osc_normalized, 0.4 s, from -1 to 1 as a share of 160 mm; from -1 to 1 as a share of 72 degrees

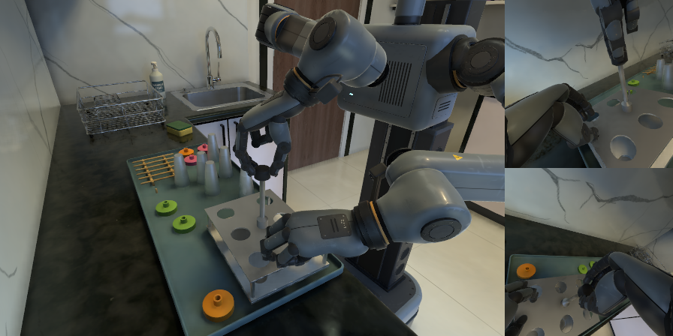R 593 110 191, 0 0 -100, 64 -77 0, 21, tips 17 28 123, 25 64 124, 6 65 124, -14 42 57. L 614 199 81, 12 -49 -86, -88 36 -33, 22, tips 17 -28 123, 25 -66 125, 6 -67 124, -13 -40 67. Base. Camera 851 463 428, -49 -73 -48, -82 57 -2

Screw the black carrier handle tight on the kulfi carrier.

[0.001, 0.000, 0.006, 0.003, 0.002, -0.011, 0.87, 0.000, 0.000, 0.000, 0.000, 0.011, 0.004, 0.000, 0.000, 0.000, 0.000, 0.000, 0.000, 0.000, 0.000, 0.000, 0.000, 0.000, 0.000, 0.42, 0.000, 0.000, 0.000, 0.000, 0.000, 0.000, 0.000, 0.000, 0.000, 0.000, 0.000, 0.000, 0.000, 0.000, 0.000]
